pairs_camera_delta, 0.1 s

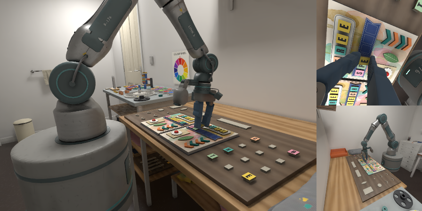R 166 82 739, -7 99 15, -87 1 -49, 24. Camera 319, -7 -97 -23

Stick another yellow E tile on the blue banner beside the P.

position x=+0 y=+11 z=+3 rotation rx=+0.0 ry=+0.5 rz=+0.2 grip=-4
